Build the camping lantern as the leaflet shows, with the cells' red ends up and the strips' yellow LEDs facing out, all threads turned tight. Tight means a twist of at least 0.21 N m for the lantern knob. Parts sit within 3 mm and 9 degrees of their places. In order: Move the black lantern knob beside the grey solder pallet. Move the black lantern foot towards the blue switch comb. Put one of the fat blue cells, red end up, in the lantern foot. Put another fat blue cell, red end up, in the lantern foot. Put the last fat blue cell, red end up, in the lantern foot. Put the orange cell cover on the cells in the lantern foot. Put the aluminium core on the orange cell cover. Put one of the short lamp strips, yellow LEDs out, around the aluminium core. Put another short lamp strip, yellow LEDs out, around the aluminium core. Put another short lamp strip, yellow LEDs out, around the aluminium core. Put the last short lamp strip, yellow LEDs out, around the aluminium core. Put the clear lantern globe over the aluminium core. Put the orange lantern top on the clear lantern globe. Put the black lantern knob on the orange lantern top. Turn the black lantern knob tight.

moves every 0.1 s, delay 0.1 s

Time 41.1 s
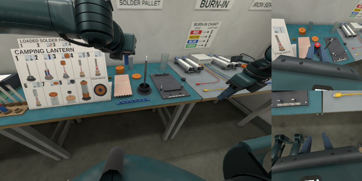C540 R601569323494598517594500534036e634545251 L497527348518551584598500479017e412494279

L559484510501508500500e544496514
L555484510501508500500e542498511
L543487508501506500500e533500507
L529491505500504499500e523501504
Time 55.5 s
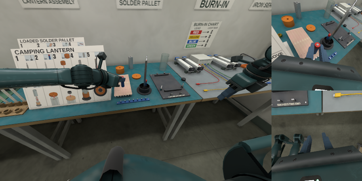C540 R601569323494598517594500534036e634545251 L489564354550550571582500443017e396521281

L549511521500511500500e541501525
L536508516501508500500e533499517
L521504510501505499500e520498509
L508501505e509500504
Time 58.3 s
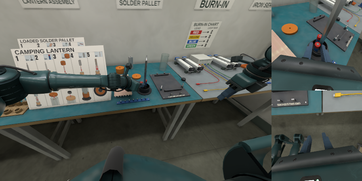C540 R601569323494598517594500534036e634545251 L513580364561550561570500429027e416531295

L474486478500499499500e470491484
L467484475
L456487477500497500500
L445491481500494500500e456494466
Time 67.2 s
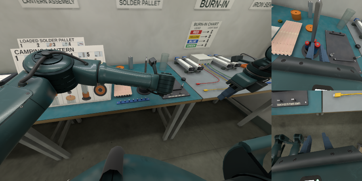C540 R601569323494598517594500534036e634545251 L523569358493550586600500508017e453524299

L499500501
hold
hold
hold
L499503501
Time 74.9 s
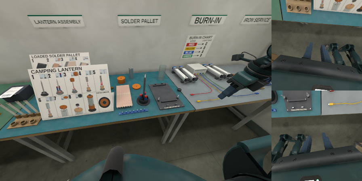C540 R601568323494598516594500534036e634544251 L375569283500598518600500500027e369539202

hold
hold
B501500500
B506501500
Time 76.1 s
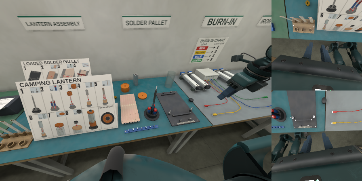C540 R601569323494598517594500534036e634545251 L375569283500598518600500500027e369539202

B552511499
B543510500
B533508500
B520504500
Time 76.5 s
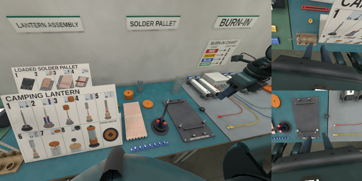C540 R601569323494598516594500534036e634545251 L375569283500598517600500500027e369539202

hold
L501499499500500500500
hold
L500500500
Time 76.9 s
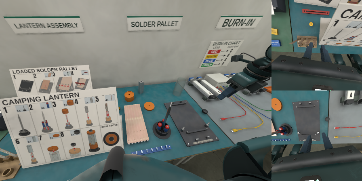C540 R601569323494598517594500534036e634545251 L375569283500598517600500500027e369539203

hold
hold
R487505505502498501540
R472511512505495502540
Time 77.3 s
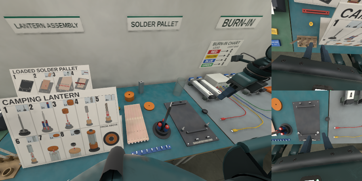C540 R601569323494598517594500534036e634545251 L375569283500598517600500500027e369539202

R457517518507492503540
R448521522509491504540
R442523524510490505540
R440524525511490506534
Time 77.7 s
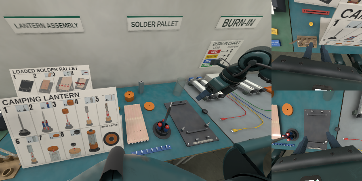C540 R582577331487596526589500545068e633540256 L375569283500598517600500500027e369539202

R440523525511490506500
R441523524510490507500
R440523524510489507500
R440523525510489508500
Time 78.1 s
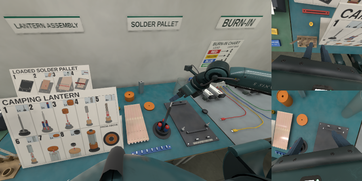C540 R560585340476590536583500556097e629531270 L375569283500598517600500500027e369539202

R439523524509489508500
R440523524509490508500e468496546
R440522524509490509500
R440522524509490509500
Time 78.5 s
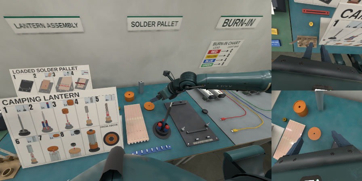C540 R531596351459581542571500570097e618528290 L375569283500599517600500500027e369539202

R441522523508490509500
R445521522507490509500
R455516517506492507500e470518523
R469511512505495505500e477513514
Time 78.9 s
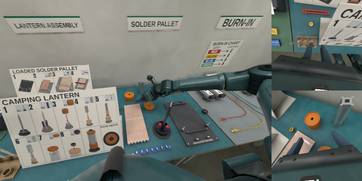C540 R510605360444571543561501579097e602535306 L375569283500599517600500500027e369539202

R484505507503497503500e488508507
hold
hold
hold
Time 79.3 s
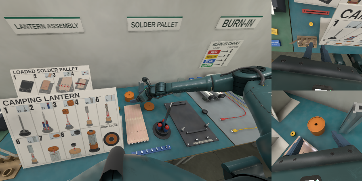C540 R501608363439567542557500582097e596539310 L375569283500598517600500500027e369539202

hold
hold
R501500499
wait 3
R495508505
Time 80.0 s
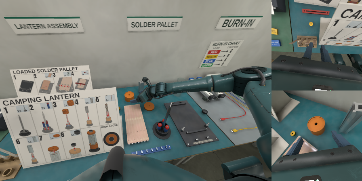C540 R501608363439567542557500582097e596539309 L375569283500598517600500500027e369539202

R489516510
R484519514
R482516515500501500500
R481511515
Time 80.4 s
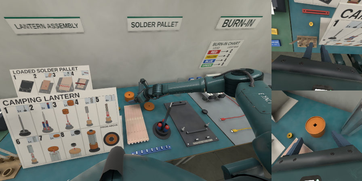C540 R498613365439567542557500582097e591542312 L375569283500599517600500500027e369539202

R481507514
R483503512e478495508
R488502509500500500500e481495507
R493500505
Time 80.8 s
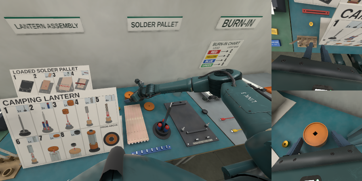C540 R490617371439567543557500582097e581544316 L375569283500599517600500500027e369539202

hold
hold
hold
R500500500500500500468
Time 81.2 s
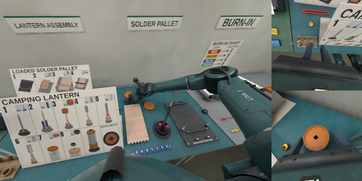C540 R488616373439567543557500582097e578542317 L375569283500598517600500500027e369539202

hold
hold
hold
hold
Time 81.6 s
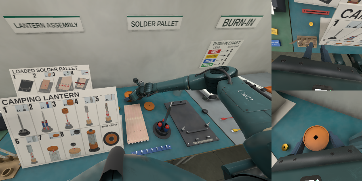C540 R488616373439567543557500582072e578542317 L375569283500598517600500500027e369539202

hold
R500498500
R500489500
R502478498500499500500
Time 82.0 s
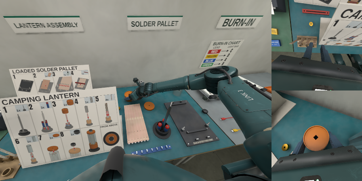C540 R488616373439567543557500582070e578542317 L375569283500599517600500500027e369539202

R511469491500495500500
R521466483500490500500e530474489
R527470477500487500500e544495482
R530477473500485500500e548511477
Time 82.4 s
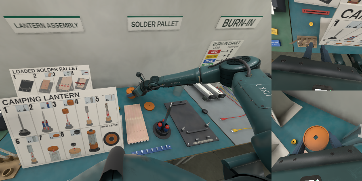C540 R494603369436567537550500587070e585533315 L375569283500598517600500500027e369539202

R533479471500484500500
R537476468500482501500
R541473465500480501500
R543472463500480500500
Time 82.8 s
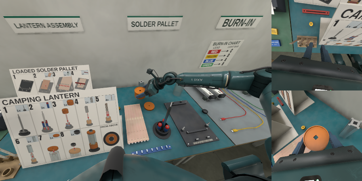C540 R509593356429567521528500596070e605537304 L375569283500598517600500500027e369539202

R543472463500480500500
R543473463499480500500
R544473464499479500500
R544473464500479500500
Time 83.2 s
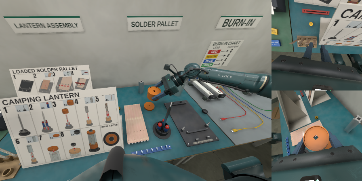C540 R524583343426567503504500600070e619538289 L375569283500598517600500500027e369539202

R544473464500480500500
R544473463500480500500
R545473464500480500500
R546473464499480500500
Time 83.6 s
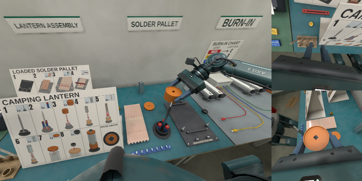C540 R543572328428567482476499597070e627536276 L375569283500598517600500500027e369539202

R546473465499480500500
R545474466500480500500
R540477469500482500500
R530483477499486500500
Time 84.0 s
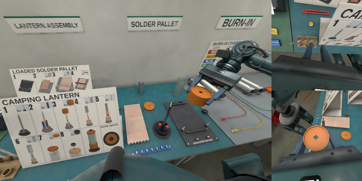C540 R564559311437567461447499585070e631536266 L375569283500598517600500500027e369539202

R520489485499491500500
R510495493
hold
hold
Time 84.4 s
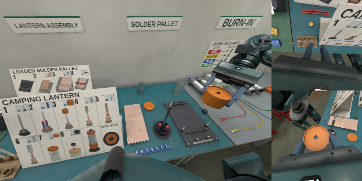C540 R571555306441567454438500579070e632536263 L375569283500598517600500500027e369539202

hold
hold
R487500501
R474500502
R465500503
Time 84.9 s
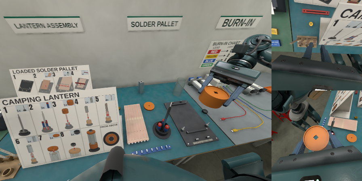C540 R567555306441567454438500579070e631535264 L375569283500598517600500500027e369539202

R462500504500501500500e492495519
R460500504e491493520
R460500504500501500500
R461500504
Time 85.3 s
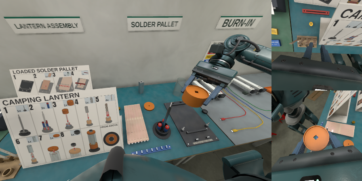C540 R553556307441567454438500579070e629534272 L375569283500599517600500500027e369539202

R462501503500501500500
R472511502
R484521502500501500500
R494527501
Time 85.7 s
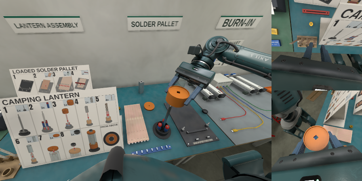C540 R537558309441567454439501579070e624532282 L375569283500598517600500500027e369539202

R499528501
R501523500
R501515500
R500507500
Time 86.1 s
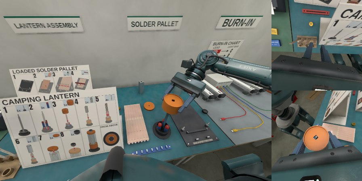C540 R536568309441567455439501580070e624535282 L375569283500598517600500500027e369539202

hold
hold
hold
R499508500
R498516500
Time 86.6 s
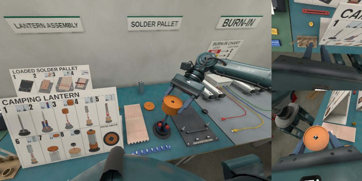C540 R536570309441567455439501580070e624536282 L375569283500598517600500500027e369539202

R498520500
R499521500
R500528500500501500500
R500536500e500504501
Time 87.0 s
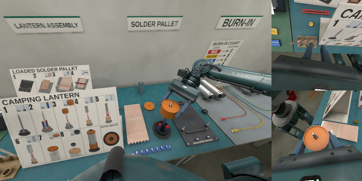C540 R536578309441567454439501579070e624538283 L375569283500598517600500500027e369539202

R500542501e498506503
R500543502
R500544501
R500540501
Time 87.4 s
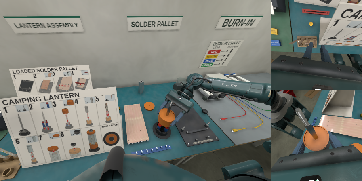C540 R536592309441567455440501580070e623541284 L375569283500598517600500500027e369539202

R500531501
R500519501
R500509501
hold
